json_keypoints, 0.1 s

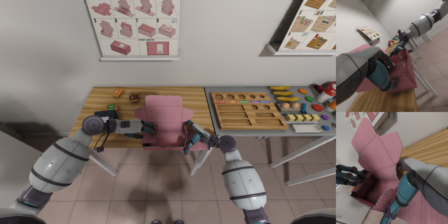R 498 -65 27, -13 91 -40, 99 15 2, 119, tips 21 -43 132, 30 158 133, 5 159 133. L 479 117 86, 19 -40 -90, -17 88 -43, 44, tips 22 -26 153, 30 -91 155, 6 -90 154. Base. Head 0 52. Camera 133 0 719, 62 0 -79, 0 -100 0
{"right": {"points": [513.7, -173.7, 74.5, 429.4, -75.1, 25.7, 566.8, -54.4, 28.0], "thumb": [21.0, -42.6, 131.5], "index": [30.1, 158.0, 132.7], "middle": [5.5, 158.6, 133.0]}, "left": {"points": [456.8, 165.9, 193.0, 473.6, 145.6, 71.7, 484.6, 89.2, 99.4], "thumb": [21.9, -26.3, 153.1], "index": [30.3, -90.6, 154.7], "middle": [5.9, -90.4, 154.1]}, "base": [0.0, 0.0, 0.000], "head": [0.000, 0.907]}

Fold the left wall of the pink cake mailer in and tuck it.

{"right": {"points": [511.4, -170.7, 72.9, 428.0, -71.0, 24.5, 565.5, -51.4, 27.7], "thumb": [21.3, -42.1, 131.7], "index": [30.0, 157.3, 133.2], "middle": [5.5, 158.6, 132.9]}, "left": {"points": [456.7, 165.0, 192.1, 473.6, 144.4, 71.0, 484.4, 88.8, 98.2], "thumb": [22.2, -27.1, 153.0], "index": [30.3, -89.3, 154.6], "middle": [5.9, -90.5, 154.1]}, "base": [-0.1, -0.1, 0.000], "head": [-0.002, 0.908]}
